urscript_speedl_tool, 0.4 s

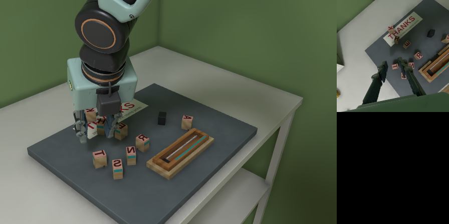R -117 388 531, -18 91 38, 91 0 42, 38. Camera 493, 3 54 84, 100 -6 0

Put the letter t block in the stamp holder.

speedl(in_tool([-0.044, -0.001, 0.066, 0.00, 0.00, 0.00]), a=5)
rq_move(184)
